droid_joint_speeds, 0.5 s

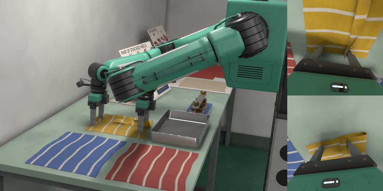R joints 62 14 -80 69 -116 83 54, 654 -44 17, 0 1 -100, -1 -100 -1, 80. L joints 63 14 -96 100 -118 83 -91, 449 -39 19, 0 -1 -100, 1 -100 1, 80. Torso joints 702. Base. Camera 57 1608 614, 23 -94 -26, -97 -25 6

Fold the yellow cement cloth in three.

[0.03, -0.17, -0.01, -0.12, 0.00, 0.03, 0.05, 0.53, 0.03, 0.19, -0.01, 0.16, 0.00, 0.00, -0.02, 0.54, 0.000, 0.000, 0.000, 0.000]
